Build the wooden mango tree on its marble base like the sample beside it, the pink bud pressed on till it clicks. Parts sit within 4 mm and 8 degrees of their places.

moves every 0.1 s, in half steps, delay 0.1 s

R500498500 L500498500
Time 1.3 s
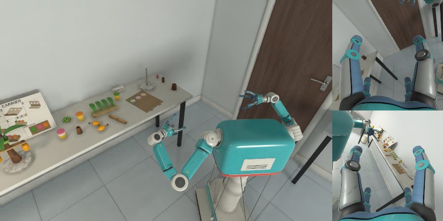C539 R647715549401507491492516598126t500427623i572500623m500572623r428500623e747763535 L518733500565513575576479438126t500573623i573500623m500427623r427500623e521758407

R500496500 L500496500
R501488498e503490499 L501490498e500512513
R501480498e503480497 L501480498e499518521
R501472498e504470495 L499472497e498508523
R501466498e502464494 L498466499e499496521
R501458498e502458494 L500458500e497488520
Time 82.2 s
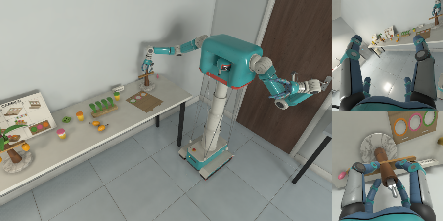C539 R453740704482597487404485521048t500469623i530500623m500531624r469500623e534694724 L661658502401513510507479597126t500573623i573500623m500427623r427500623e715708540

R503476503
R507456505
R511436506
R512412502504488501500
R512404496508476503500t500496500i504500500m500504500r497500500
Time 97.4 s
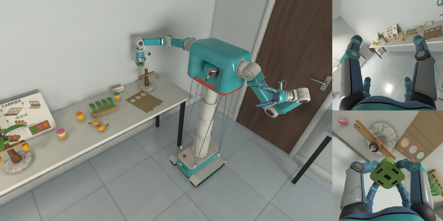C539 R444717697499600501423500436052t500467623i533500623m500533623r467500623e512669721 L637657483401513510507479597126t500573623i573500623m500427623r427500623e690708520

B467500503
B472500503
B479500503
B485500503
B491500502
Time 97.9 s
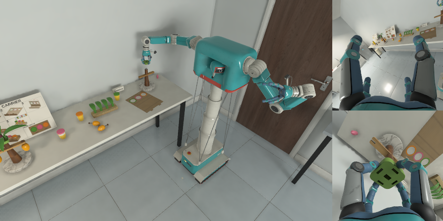C539 R455717706499600501424500436052t500467623i533500623m500533623r467500623e523669729 L648657491401513510507479598126t500573623i573500623m500427623r427500623e701708529

hold
hold
hold
hold
hold
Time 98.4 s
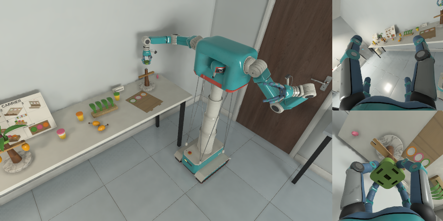C539 R455717706499600501424500435052t500467623i533500623m500533623r467500623e524669730 L648658491401513510507479597126t500573623i573500623m500427623r427500623e702708530

R491506495
R481514487498502499500
R484512490
hold
hold
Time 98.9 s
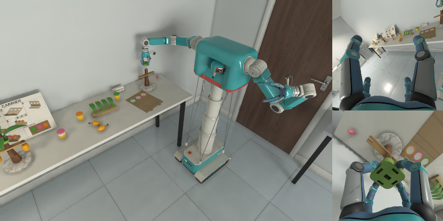C539 R452719704500600500423500436052t500467623i533500623m500533623r467500623e521670727 L648658491401513510507479597126t500573623i573500623m500427623r427500623e702708530

hold
hold
hold
R502508501499500502500t500522492i470499487m500469487r530499487
R502516501t500526489i464499482m500463482r536499482
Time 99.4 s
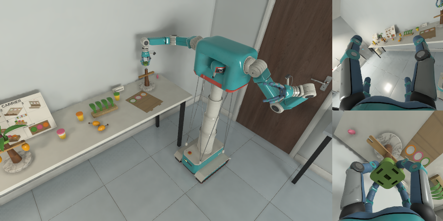C539 R453720704499600500423499436052t500467623i533500623m500533623r467500623e522670728 L648658491401513510507479597126t500573623i573500623m500427623r427500623e702708530

R502520501t500527488i464499481m500463481r536499481
R500520500499502502500i464499481r536499481
R502520501496502505500i464499481r536499481
R504518501491500507500
R504514506486498510500
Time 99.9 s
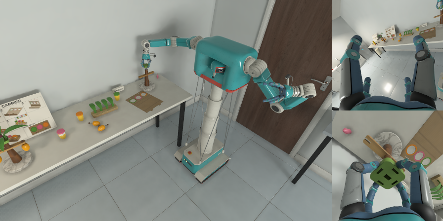C539 R453726704496600497423495437051t500468623i533500623m500532623r468500623e524674728 L648658491401513510507479597126t500573623i573500623m500427623r427500623e702708530

R502514507484498509500
R500514506487500508500
R501512504492500506500
R501506504497500503500
R499504502
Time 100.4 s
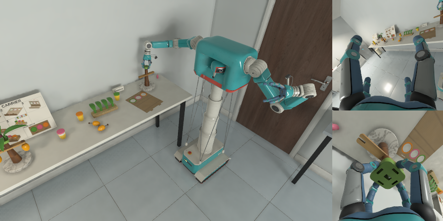C539 R453729705489598486424483437051t500468623i533500623m500532623r468500623e529678730 L648658491401513510507479597126t500573623i573500623m500427623r427500623e702708530

R499504497
R498502493
R498500493503500497500
R499500496509500493500
R499502496512500489500
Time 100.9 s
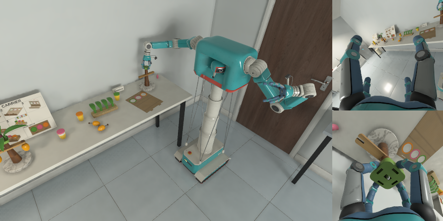C539 R453730704492599490423487437051t500468623i532500623m500532623r468500623e527678729 L648658491401513510507479597126t500573623i573500623m500427623r427500623e702708530

R499506497514500490500
R500508500513500492500
R500506500511500493500
R500502500
hold
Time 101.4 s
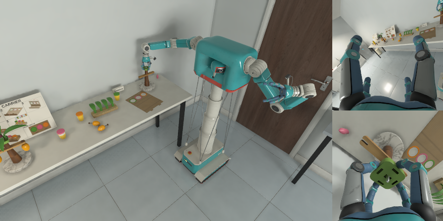C539 R453733704499600500423499436051t500468623i533500623m500532623r468500623e523677726 L648658491401513510507479597126t500573623i573500623m500427623r427500623e702708530

R502498501
hold
hold
hold
R502500501
